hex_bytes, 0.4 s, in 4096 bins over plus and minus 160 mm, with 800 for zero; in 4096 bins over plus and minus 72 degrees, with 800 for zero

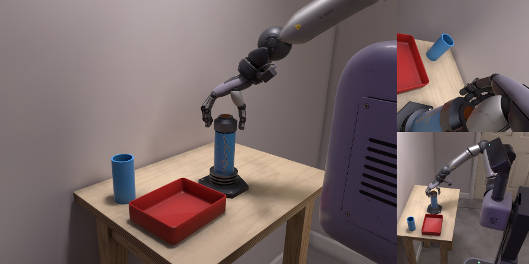R 62 216 724, 0 100 -1, -96 1 27, 63, tips 13 2 105, 17 77 105, 4 77 105, -11 77 102. Base. Camera 380, 0 31 95, 100 -1 0

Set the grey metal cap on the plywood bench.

7E77FE7FF8017F984A372800800800800800800800800800800800800800800800
